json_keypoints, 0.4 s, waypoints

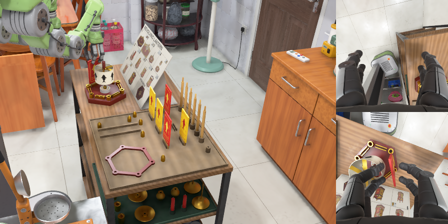R 468 185 177, -9 -1 -100, -9 100 0, 32, tips 18 -24 147, 18 24 147, -18 24 147, -18 -24 147. L 373 468 169, 0 0 -100, 89 -46 0, 126, tips 18 74 147, 18 -74 147, -18 -74 147, -18 74 147. Base. Camera -231 -1422 1028, 49 67 -56, 82 -56 4
{"right": {"points": [478.9, 185.9, 296.7, 469.9, 158.7, 177.3, 465.3, 210.3, 177.2], "thumb": [18.0, -24.1, 147.0], "index": [18.4, 23.7, 147.1], "middle": [-18.4, 24.1, 146.8], "ring": [-18.4, -23.8, 146.8]}, "left": {"points": [373.6, 468.4, 288.6, 438.1, 434.3, 168.6, 308.3, 501.4, 168.7], "thumb": [18.4, 74.0, 146.6], "index": [18.4, -74.1, 146.5], "middle": [-18.4, -74.1, 146.5], "ring": [-18.4, 74.1, 146.5]}, "base": [0.0, 0.0, 0.000]}

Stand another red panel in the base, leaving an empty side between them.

{"right": {"points": [497.8, 148.8, 337.4, 494.5, 122.1, 217.5, 483.2, 173.6, 218.0], "thumb": [18.0, -24.5, 147.0], "index": [18.4, 24.9, 147.2], "middle": [-18.4, 25.1, 146.8], "ring": [-18.4, -24.8, 146.8]}, "left": {"points": [373.5, 467.8, 288.9, 438.0, 433.9, 168.8, 308.2, 500.9, 168.9]}, "base": [0.3, 0.1, 0.000]}
